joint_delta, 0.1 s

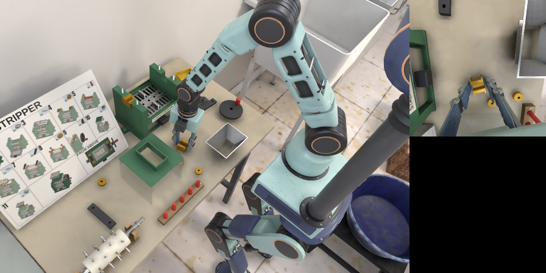R joints -29 34 -10 124 14 23 82, 399 133 786, 0 0 -100, -97 -26 0, 41. Torso joints 319. Base. Camera -7 683 1749, 31 -52 -80, -75 -64 13

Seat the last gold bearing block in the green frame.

R500500500500500500500465 B500500500
